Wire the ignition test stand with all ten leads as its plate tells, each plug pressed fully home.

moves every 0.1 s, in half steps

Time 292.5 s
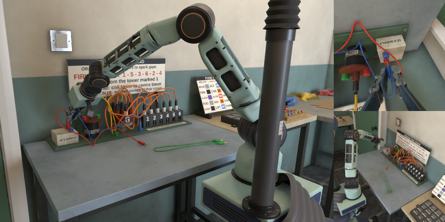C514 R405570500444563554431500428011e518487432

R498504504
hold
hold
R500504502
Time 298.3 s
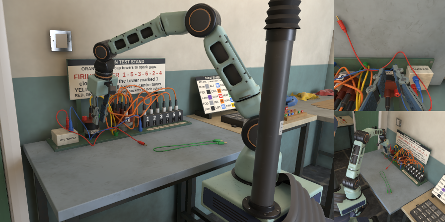C514 R435572503485596523439509421021e525484452

R600522526451486438500
R600524528451488440500
R594522525454490444500
R582520523458490453500
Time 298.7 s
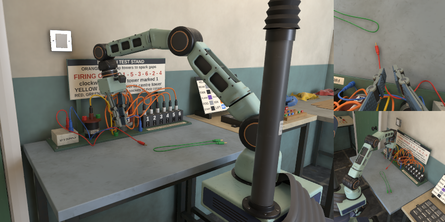C514 R455577509525596490449504414021e514498469

R561516519469494463500
R541510513480496476500
R520504506491498487500
hold
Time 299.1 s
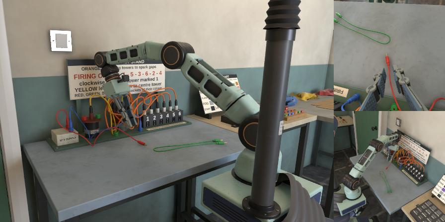C514 R462578511539590479452500413021e509509478

hold
R500502500
R504506498500500500497
R517518493500502502497
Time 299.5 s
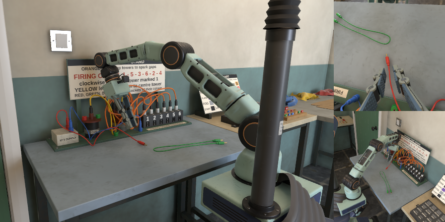C514 R463580511539590479452500413019e509509478

R529530488502504504500
R539540485504504506500
R539546483505504508500
R529544488
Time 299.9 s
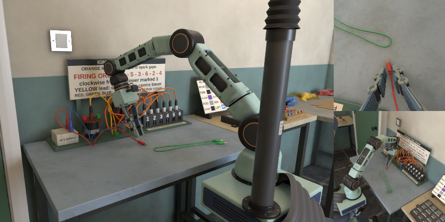C514 R471589507534592480449500414018e516499474

R515538493
R506536498
R504528498
R502514500
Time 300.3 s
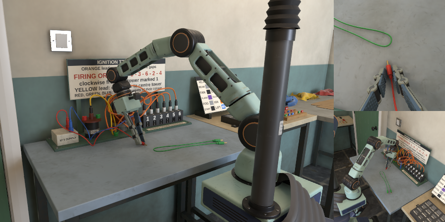C514 R472595507534592480449500414018e516499474

hold
R500502500500502500491
R500502500500502500491
R500502500500500500482
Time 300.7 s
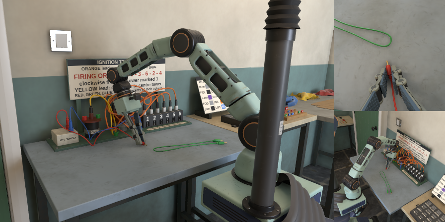C514 R472595507534592480448500414012e516499474

hold
hold
hold
hold
hold
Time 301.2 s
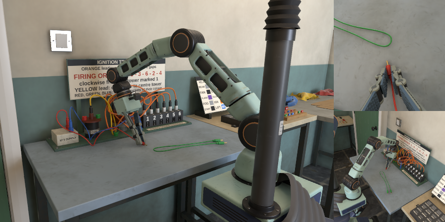C514 R472595507534592480449500414011e516499474

R498480500
R494458500504502500500
R478438498520510504500
R458430497536520505500
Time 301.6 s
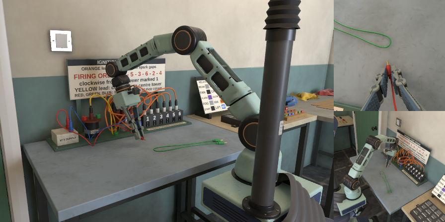C514 R470588507532593484446505416011e518496471

R438426493550528506500
R426430494557534511500
R422436494561536515500
R418440496561536519500
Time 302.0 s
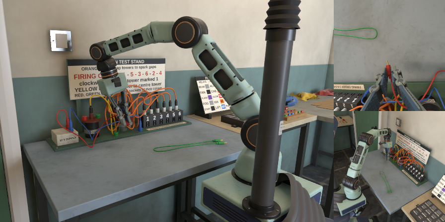C514 R455572505525595516426530439011e516491457

R412446495558536525500
R408450495558534529500
R404452492558534531500
R404454492557532535500
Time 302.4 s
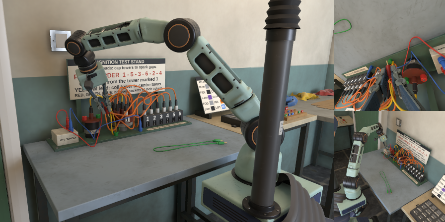C514 R435560504516585550408532475011e509495444

R404454494555528538500
R406456497555526540500
R421480514547520536500
R435510531538514531500
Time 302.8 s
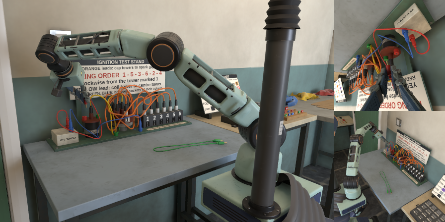C514 R416552504507564577400509502011e497507434

R464532545523508520500
R486544545
R501538540502500502500
R504530528
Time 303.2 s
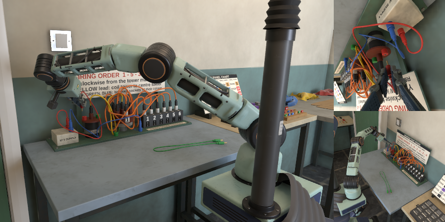C514 R411560513505556583400499506011e493513435

R503516514
hold
hold
hold
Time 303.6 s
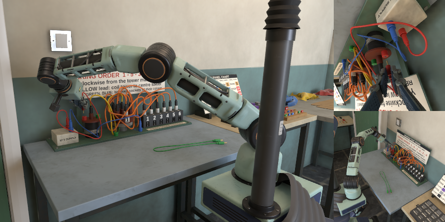C514 R411562515505556583400499506011e493513435

R502506502
R502510504
R502514504
R502514502
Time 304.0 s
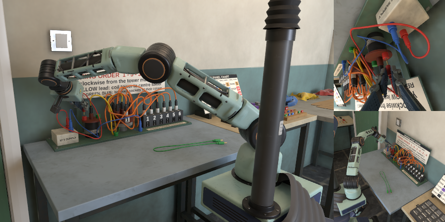C514 R412564515505556583400499506011e493513435

R500514502
R500512500
R500510498498500500500
R498504494
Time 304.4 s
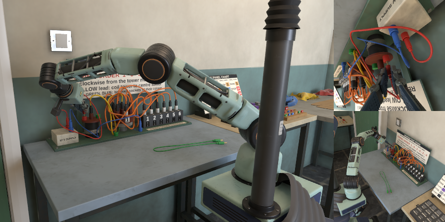C514 R412566515505556583400499506011e493513435

R496504496
R494506500
R498506504
R502506506
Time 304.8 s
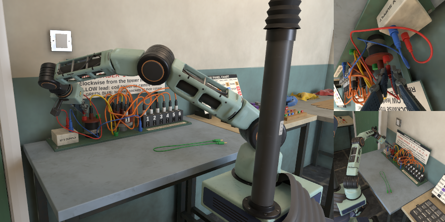C514 R412566515505556582400500506011e492514436

R504506502
R506508500
R502510498
R500510498496502498500
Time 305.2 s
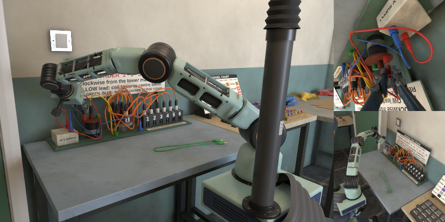C514 R412566515504556583400499506011e493513435

R498510500
hold
R500510498
hold
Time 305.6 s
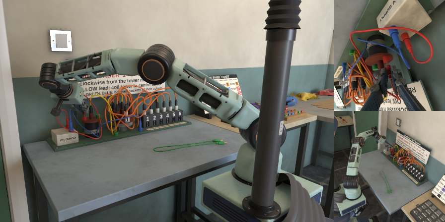C514 R412567515505557582400499506011e492514436

hold
R500512500
R500516500496500500500
R500518500
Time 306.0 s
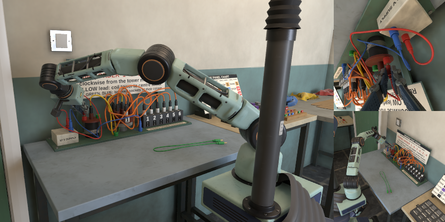C514 R412567515505557582400499506011e492514436

R500522500494500500500
R500528500
R500532500
R498534500
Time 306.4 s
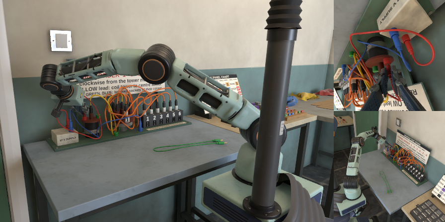C514 R412569515504557582400499506011e492514436

R498538500
R500536500
R500542500
R498546500
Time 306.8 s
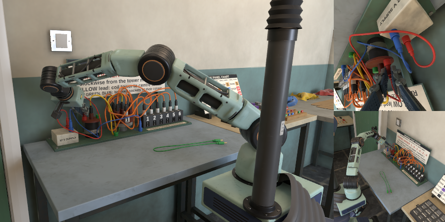C514 R412569515504556583400498506011e492514435

R498550500
R496506502498500500500
hold
hold
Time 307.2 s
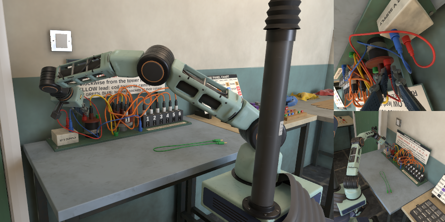C514 R412569515505556583400499507011e492515435

hold
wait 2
R498500504
R498496504
hold
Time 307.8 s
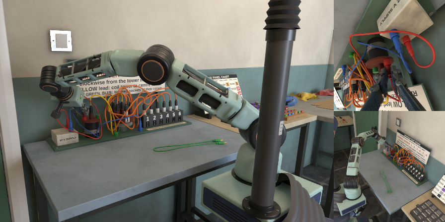C514 R412569515505557582400499507011e492514435

hold
R500500500500500500500
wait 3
R500500500500500500510
R500500500500500500507
hold
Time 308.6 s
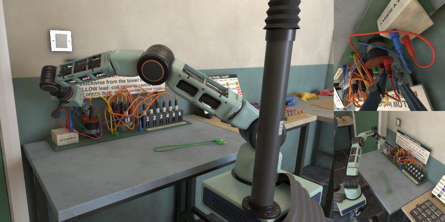C514 R412569515505557582400499507021e492514435

hold
R498494494
R498480480
R509466467498496496503
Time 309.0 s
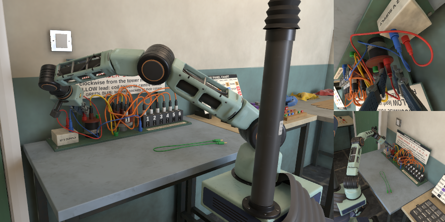C514 R411567514505557582400499507018e493514435

R535458463493492481500
R568462473487488465500
R597476490480480452500
R620482503474476444500
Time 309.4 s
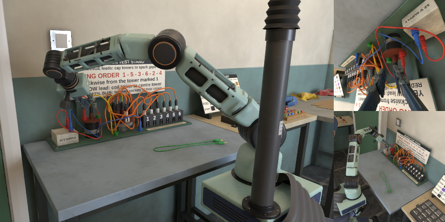C514 R424559508510562578402521495021e502501433

R630486508471474440500
R630490508469472439500
R628494508467472441500
R628500508464472443500
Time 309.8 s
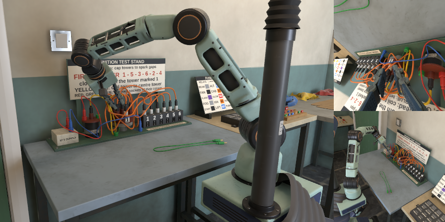C514 R452557509523570567424556468021e518487438

R628508508462470445500
R628514508460470447500
R628522508460470449500
R624530508458468451500
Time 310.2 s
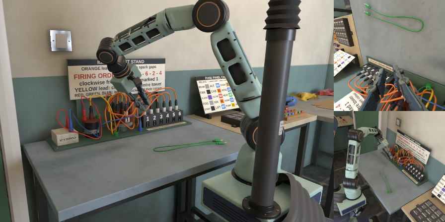C514 R479560511538575554460566436021e531480442

R624536508458468453500
R618542507457470457500
R616550507455472460500
R614554507455472462500
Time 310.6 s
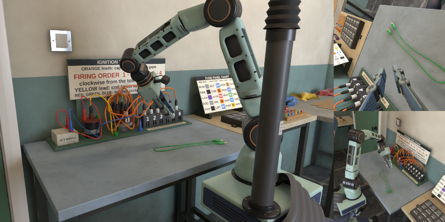C514 R506569513551576540498548412021e539477446

R612552507455472464500
R610550507455472466500
R594544507460476473500
R576536504468480477500
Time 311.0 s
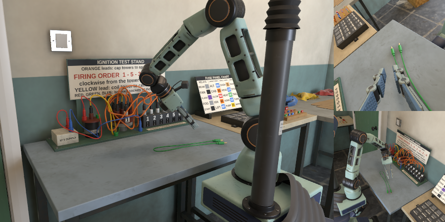C514 R529580514563573528525515404021e540477450

R554526502475486484500
R536516501485492491500
R514506501
R502502500498500500500
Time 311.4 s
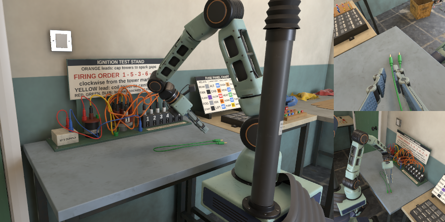C514 R537584514567571523532501405021e540477452

hold
R500500500
R508502501500500500497
R524508506500504498497
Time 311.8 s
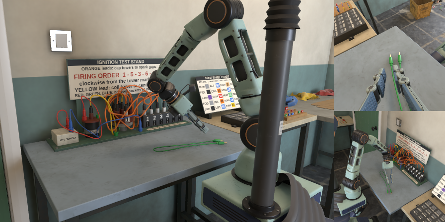C514 R537584514567571523532500405019e540477453

R539516511500510498500
R551524514500512500500
R553528512500512500500
R539532509
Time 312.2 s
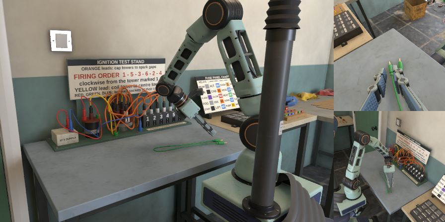C514 R548589517569571517524500403018e540478456

R522534506500504500500
R512532501
R506522500
R502510500
